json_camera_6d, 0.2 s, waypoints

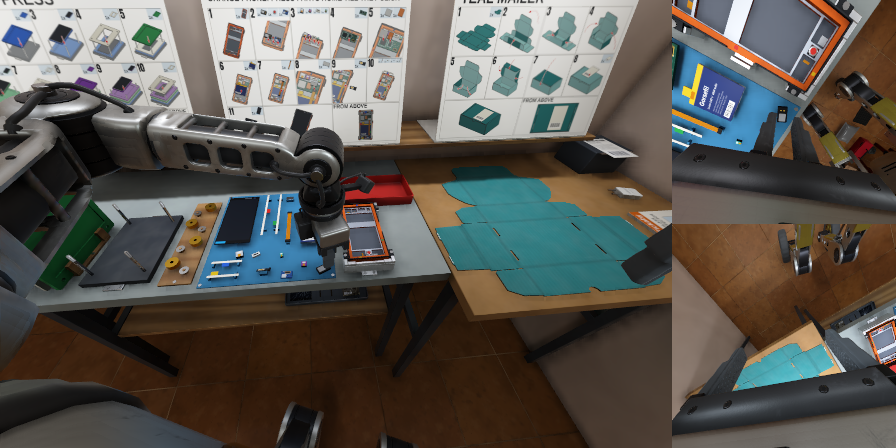R 317 47 186, 0 71 71, -97 -18 18, 110. L -20 61 455, 0 70 71, 37 66 -66, 22. Base. Head 15 45. Camera 412, 0 -71 -71
{"right": {"position": [0.317, 0.047, 0.186], "rotation": [-0.259, 0.684, -0.682, -0.966, -0.183, 0.183], "gripper": 0.110}, "left": {"position": [-0.020, 0.061, 0.455], "rotation": [0.931, -0.262, 0.254, 0.365, 0.659, -0.657], "gripper": 0.022}, "base": [0.000, 0.000, 0.000], "head": [0.261, 0.786]}

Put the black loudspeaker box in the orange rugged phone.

{"right": {"position": [0.317, 0.048, 0.186], "rotation": [-0.259, 0.683, -0.683, -0.966, -0.184, 0.183], "gripper": 0.110}, "left": {"position": [-0.025, 0.070, 0.464], "rotation": [0.876, -0.345, 0.338, 0.483, 0.620, -0.618], "gripper": 0.022}, "base": [0.000, 0.000, 0.000], "head": [0.262, 0.786]}
